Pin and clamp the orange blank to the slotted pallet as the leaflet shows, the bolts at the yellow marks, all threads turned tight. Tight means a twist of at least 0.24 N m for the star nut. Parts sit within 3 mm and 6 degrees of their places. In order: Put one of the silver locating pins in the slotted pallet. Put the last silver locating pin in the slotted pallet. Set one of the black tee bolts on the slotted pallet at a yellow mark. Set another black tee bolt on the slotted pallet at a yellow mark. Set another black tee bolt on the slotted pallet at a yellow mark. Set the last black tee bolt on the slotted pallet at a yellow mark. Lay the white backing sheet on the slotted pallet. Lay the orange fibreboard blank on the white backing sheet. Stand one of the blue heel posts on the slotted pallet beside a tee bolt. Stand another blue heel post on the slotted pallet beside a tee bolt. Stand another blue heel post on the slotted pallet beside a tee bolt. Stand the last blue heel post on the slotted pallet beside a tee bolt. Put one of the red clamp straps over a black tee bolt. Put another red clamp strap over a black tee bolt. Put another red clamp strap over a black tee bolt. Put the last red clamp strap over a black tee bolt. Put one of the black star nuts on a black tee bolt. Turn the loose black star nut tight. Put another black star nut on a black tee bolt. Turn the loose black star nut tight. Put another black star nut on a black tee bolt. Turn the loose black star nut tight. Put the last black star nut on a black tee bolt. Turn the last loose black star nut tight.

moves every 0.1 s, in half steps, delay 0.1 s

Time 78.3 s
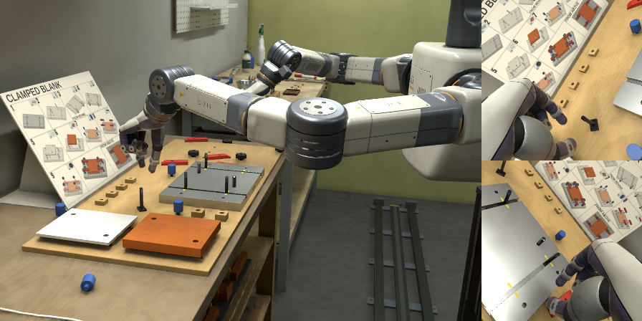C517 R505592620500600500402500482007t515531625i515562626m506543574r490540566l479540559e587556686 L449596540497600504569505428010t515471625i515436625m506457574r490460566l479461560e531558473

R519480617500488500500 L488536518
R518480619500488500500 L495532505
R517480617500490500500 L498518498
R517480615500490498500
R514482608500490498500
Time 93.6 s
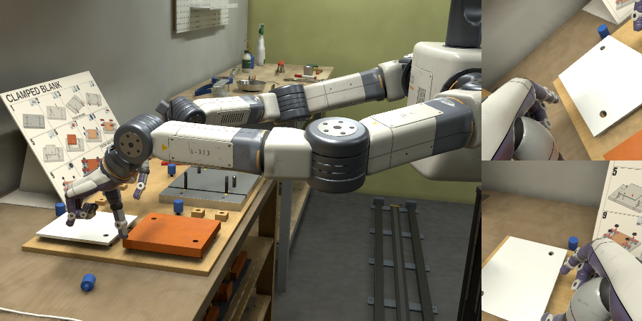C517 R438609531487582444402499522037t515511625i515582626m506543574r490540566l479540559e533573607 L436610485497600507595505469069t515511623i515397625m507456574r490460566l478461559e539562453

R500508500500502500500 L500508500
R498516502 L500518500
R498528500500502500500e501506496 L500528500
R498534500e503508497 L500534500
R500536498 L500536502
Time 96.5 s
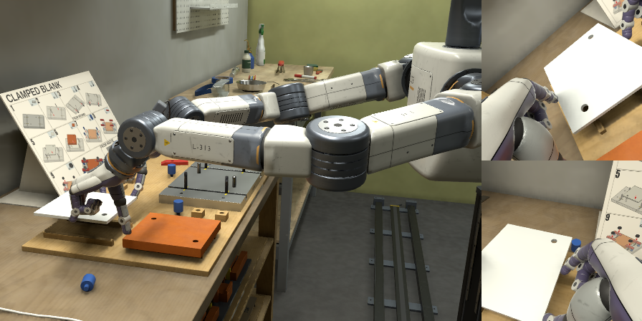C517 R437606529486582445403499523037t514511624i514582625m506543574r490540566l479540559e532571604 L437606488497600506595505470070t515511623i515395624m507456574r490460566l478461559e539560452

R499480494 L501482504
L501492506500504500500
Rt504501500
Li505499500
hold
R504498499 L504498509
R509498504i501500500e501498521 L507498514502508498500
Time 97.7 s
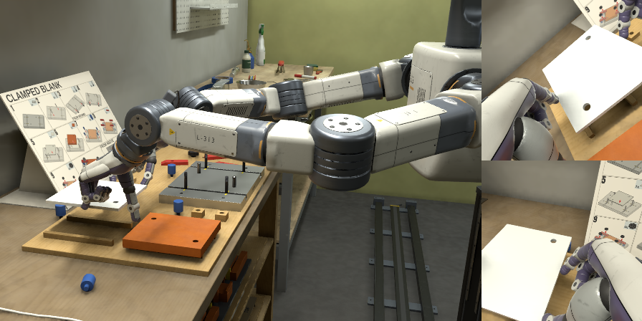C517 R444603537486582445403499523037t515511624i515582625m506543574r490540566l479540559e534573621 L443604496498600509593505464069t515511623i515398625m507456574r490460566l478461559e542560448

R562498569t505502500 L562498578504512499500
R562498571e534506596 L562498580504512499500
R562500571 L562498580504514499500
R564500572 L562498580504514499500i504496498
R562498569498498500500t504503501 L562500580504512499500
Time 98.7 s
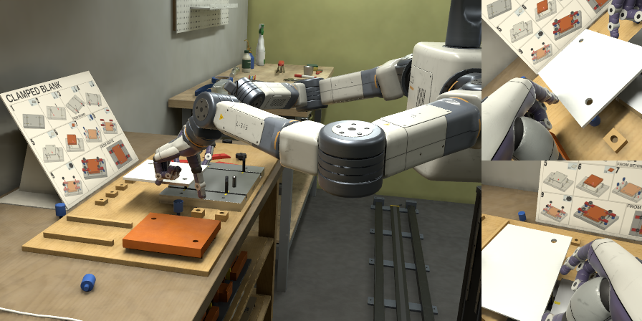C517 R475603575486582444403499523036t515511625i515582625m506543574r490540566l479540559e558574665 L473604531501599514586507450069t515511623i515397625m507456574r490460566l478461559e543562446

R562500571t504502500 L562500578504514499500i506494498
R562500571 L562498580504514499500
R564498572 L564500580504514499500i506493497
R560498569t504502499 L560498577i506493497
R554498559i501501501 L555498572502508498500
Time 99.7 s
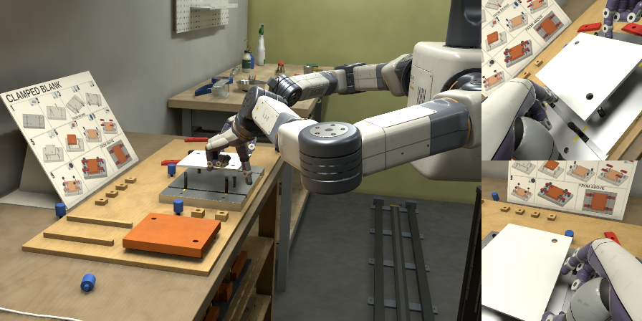C517 R499606604486582444403499523036t516512624i514583626m506543574r490540566l479540559e588566685 L496607559503599517582507443070t515511623i515395624m507456574r490460566l478461559e538565457

R501508494t502501501 Li507493497
R499502494i502499500 L503500507
Rt502500501
hold
Ri503499500 L505500505
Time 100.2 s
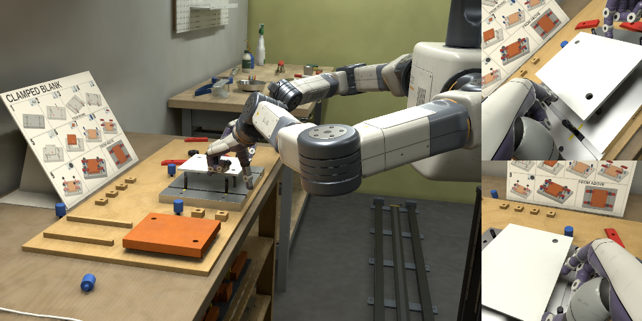C517 R499608604485581444403499523036t515511625i514582625m506543574r490540566l479540559e588566685 L496609559503598517582507443071t515511623i515394623m507456574r490460566l478461559e538566457

R500504492500496500500 L507504504502502502500
R500508490500494502500i503500500 L510508502502500502500
R500512490500494502500 L510512502502500502500
R500514490 L507514504
R500514492500496502500 L505516505
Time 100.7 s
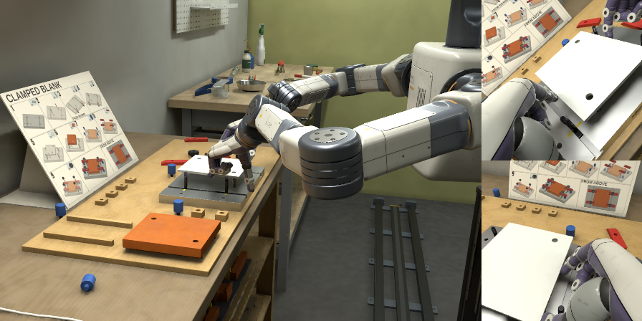C517 R499610604486582444402498521037t515511625i515582625m506543574r490540566l479540559e588567685 L497611559502598517583508445071t515511623i515394623m507456574r490460566l478461559e539567456

R500514492 L503516507i507494497
R502518492 L503518507
R502522492 L505518507
R502520492i502499501 L505518507
R499516494t501501499 L505516507
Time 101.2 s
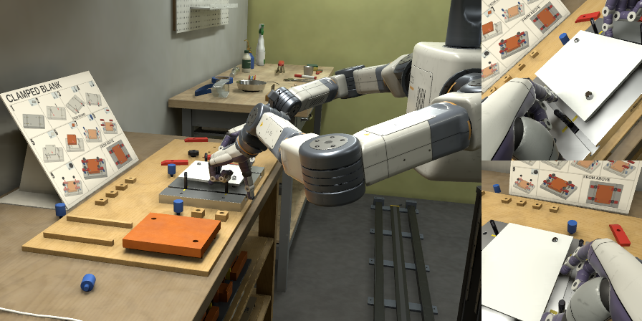C517 R499614604486582444402497520037t516511625i515582625m506543574r490540566l479540559e588569685 L497615558502598517583508445070t515511623i515394624m507456574r490460566l478461559e539570456

R500510492 L503510507
hold
hold
hold
R501504496 L502498502
R502504500t499502501 L501498496
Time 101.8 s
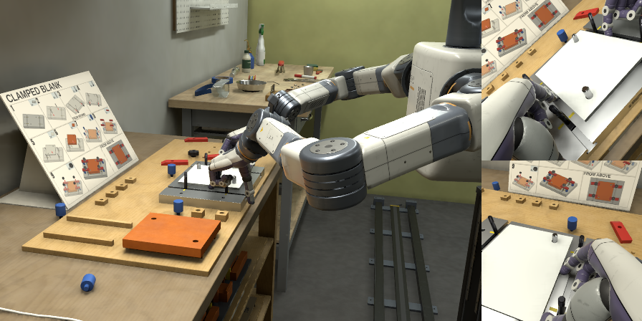C517 R499615604486582444402498520037t516511624i515582626m506543574r490540566l479540559e588569685 L497617558502598517583508445070t515511623i515394624m507456574r490460566l478461559e540571456

R503502503 L500498492
R503502505 L500496492
R503500507t497501500 L499496494i504496498
R500500508t497500500 L497496493i501496498
Rt496499500i500500499 Li496500499
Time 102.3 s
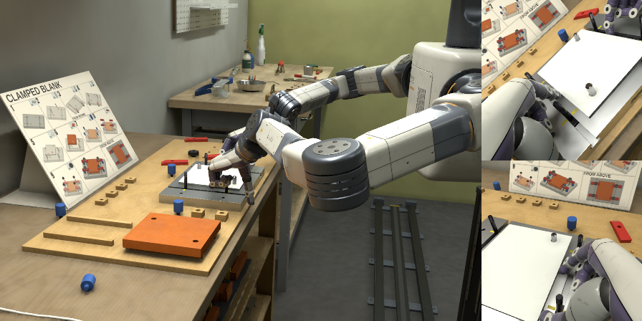C517 R500615605487581443402498520035t517513625i517582626m506543574r490540566l479540559e590568685 L497617556502598518582509444071t515511623i522392623m507456574r490460566l478461559e541571454

Ri499500499 Li494502500
Rt496499500i498501500 Li495503500
Rt496499500
Ri499500500
R502496500t496498500 L500494500
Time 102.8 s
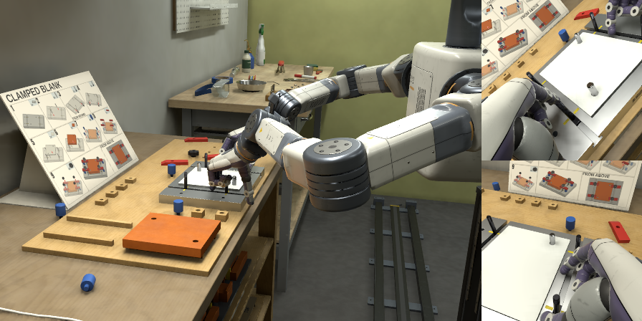C517 R499615605487581443402497520036t516512625i515583626m506543574r490540566l479540559e590568685 L497617556502598518582509444068t515511623i516400626m507456574r490460566l478461559e541570454

R505484497 L500480500
R503462497t497498499 L500458500
R503440497t501500500 L500436500e493460496
R500436498t502501500 L500432500
R500450498t503501500 L500444500
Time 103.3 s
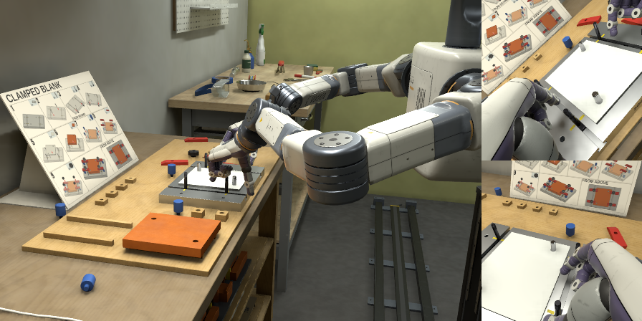C517 R500607605486581444402497520037t513511624i515582625m506543574r490540566l479540559e590565686 L497607556501598518582509444068t515511623i515400626m507456574r490460566l478461559e539564453

R500470500e498484502 L500468500
L500486500
hold
hold
R500500500
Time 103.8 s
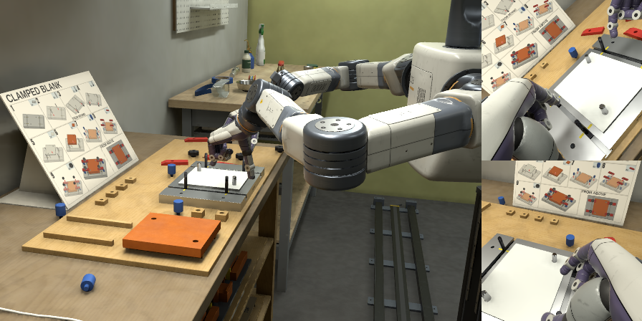C517 R500601605486581444402497520036t515512624i515582625m506543574r490540566l479540559e590563686 L497601556502598518582509444068t515511623i515400626m507456574r490460566l478461559e539562453

hold
Lm499500504r500500501
Li502495498m499499520r500502512l501502506
Lt500501500i504494499m498478542r498487541l501500526
Li505494499m498445546r496456554l497477546
Lm499446531r497432541l492441539
Lm500462510r499451517l492437517
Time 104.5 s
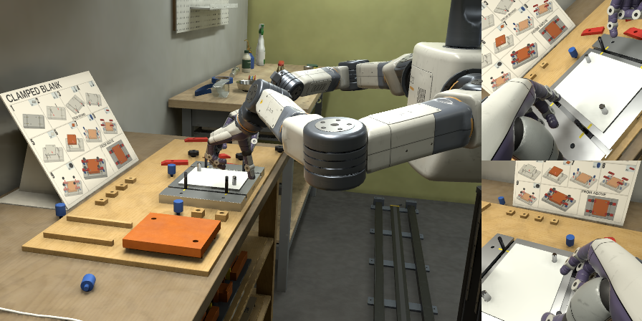C517 R500601605486581444402497520036t515512624i515582625m506543574r490540566l479540559e590563686 L497601556502598518582509444093t515512623i520395625m504412626r486423622l476440606e539562453

Lm500481500r501471500l495460499
Lm500491499r501490498l500483494
Rt500506500i500494500 L500498500t500499500i501500500m500496499r500495499l501495498
Rt500512500i500488500 L500488500
R498500498i500488500 L498474500500498500500i500499500m500501500
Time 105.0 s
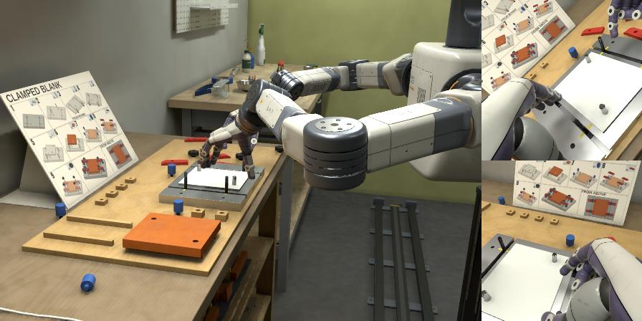C517 R500601605486581444402497520029t515516624i515577625m506543574r490540566l479540559e590563686 L497600556502598518582509444096t515511623i521398625m504395625r487395622l472397603e539561453

R496500489t500510500i500488500 L495460493501494496500
R494500474502496500500t500509500i501488500 L490454481504486493500
R485500447502492500500t500509500i500495500 L479468458506468483500
R477500419502488500500t500505500i500494500 L469488438506452473500
R471500395504486499500t500504500 L456500414508434465500e517490471
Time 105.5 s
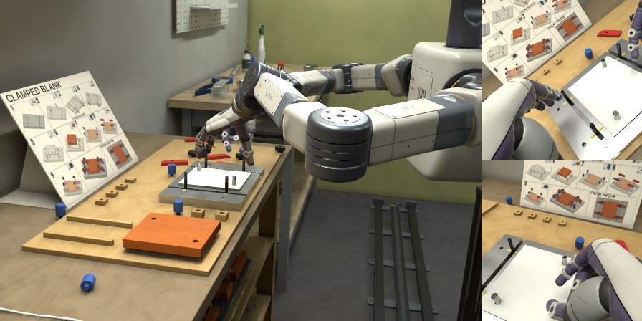C517 R497601592490582444401497513007t515530624i515562626m506543574r490540566l479540559e581567682 L492592547511597523594497467096t515511623i521396625m504395625r487395622l472397603e540558451

R468500380504482499500t500502499i500496499 L449502400511424459500e516488473
R465500373504482501500t501514496i502486495m500500498r500500498l500500499 L445502391512416456500e516492475
R466500371504482501500t500504499i501495499m500501500r499500500l500499500 L446504387513414452500e513492480
R466500371506482501500t501510497i502491497m500500498r500501498l500500499 L448504388513414452500
R466502369504480501500t501512495i502489495m500500497r500500497l501500497e414508400 L448504386511414453500
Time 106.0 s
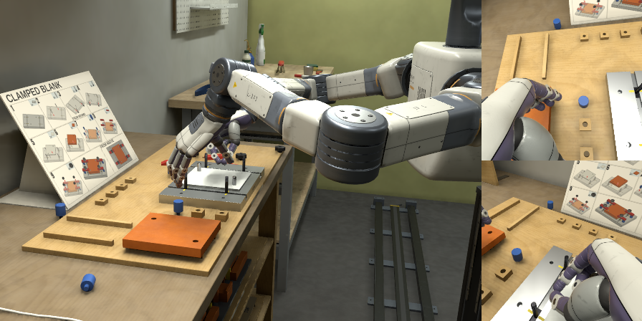C517 R489601563498584446400497499000t516539622i517553623m506544573r490540565l478539559e555574662 L480593522522587544588462530096t515511623i521396625m504395625r487395622l472397603e544556444

R466500371503482503500t499495502i498507502m500500501r500500501l501500501e425500399 L450504388511414453500
R467500374504482501500i498509503r500500502 L451502390511414453500
R468500378504482501500m500500502r500500502l500500502 L455502400510420457500
R469502391504484501500m500500501r500500501l500500501 L461504411508430463500
R477512413502488502500 L469510429507446471500
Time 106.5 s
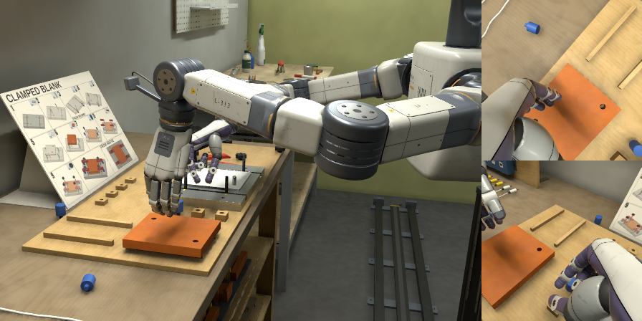C517 R480602532507586450402497482003t515534624i516560625m506544574r490540566l479539559e538573635 L468593497514574566529433569096t515511623i521396625m504395625r487395622l472397603e543554446

R483522439502492502500 L479514450505460479500
R493528470e494508472 L488520473503478488500
R496526491e500506492 L494522488501490496500
R500518502 L498518500
hold
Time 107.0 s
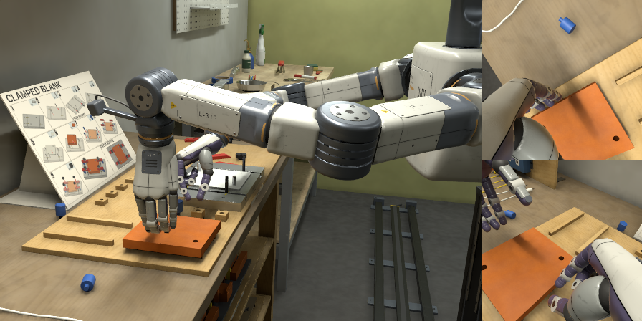C517 R478607524508587451402496479003t515534624i516560626m506544574r490540566l479539560e536575627 L464597490508571570508429570096t515511623i521396625m504395625r487395622l472397603e541555448

R500502500
hold
hold
R500508500 L500508500500504500500
R500518500 L500518500500506500500
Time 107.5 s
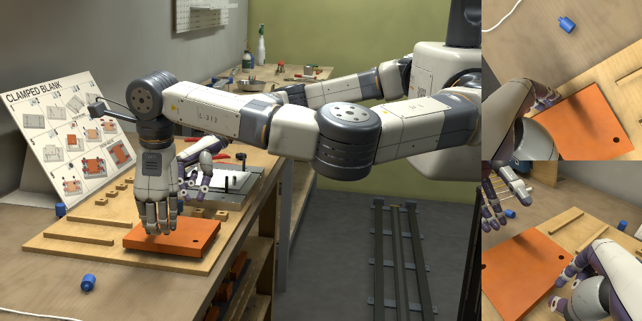C517 R478608524507587450402496479003t515534624i516560626m506544574r490540566l479539560e536575627 L464598490509571570509429570096t515511623i521396625m504395625r487395622l472397603e541556448

R498530500 L500530500
R498536498 L500536500
R498536498 L502536502
R500532498 L502532502
R499522496 L501522504
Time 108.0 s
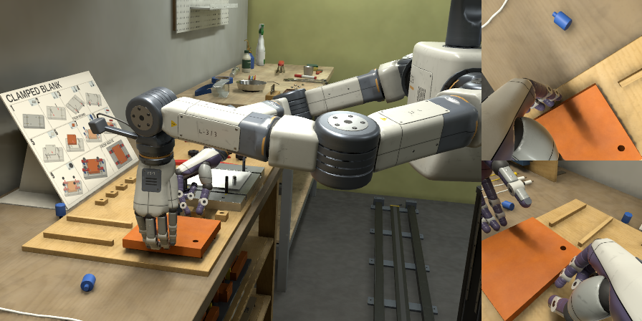C517 R478616523508587451402496479003t515534624i516560626m506544574r490540566l479539560e538580626 L465606490510571570510429570096t515511623i521396625m504395625r487395622l472397603e542560448

R499514494 L501514506
R498508491 L502508509e496494501
R498502491 L502502509e496492501
R498500489 L502500511
R498498489 L504500511
